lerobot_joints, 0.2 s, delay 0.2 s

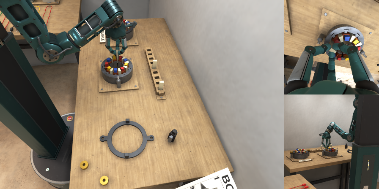R joints -33 4 114 35 -97 128, 327 235 107, -1 -1 -100, 11 -99 1, 7, tips 0 -11 151, 10 6 151, -10 6 152. Torso joints 769. Base. Camera 510 -456 665, -4 62 -78, 99 13 5
{"j1.pos": -33.1, "j2.pos": 4.0, "j3.pos": 114.4, "j4.pos": 34.9, "j5.pos": -96.9, "j6.pos": 128.3, "grip.pos": 4, "thumb_x.pos": 0.0, "thumb_y.pos": -11.1, "thumb_z.pos": 151.4, "index_x.pos": 10.5, "index_y.pos": 6.0, "index_z.pos": 151.4, "middle_x.pos": -9.9, "middle_y.pos": 5.7, "middle_z.pos": 151.6, "t1.pos": 768.8, "forward.pos": 0.0, "left.pos": 0.0, "turn_left.pos": 0.0}

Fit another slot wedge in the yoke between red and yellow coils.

{"j1.pos": -32.8, "j2.pos": 3.3, "j3.pos": 112.8, "j4.pos": 35.2, "j5.pos": -94.7, "j6.pos": 126.7, "grip.pos": 0, "thumb_x.pos": 0.0, "thumb_y.pos": -10.2, "thumb_z.pos": 150.9, "index_x.pos": 9.0, "index_y.pos": 5.1, "index_z.pos": 150.4, "middle_x.pos": -8.0, "middle_y.pos": 4.7, "middle_z.pos": 150.6, "t1.pos": 768.8, "forward.pos": 0.0, "left.pos": 0.0, "turn_left.pos": 0.0}
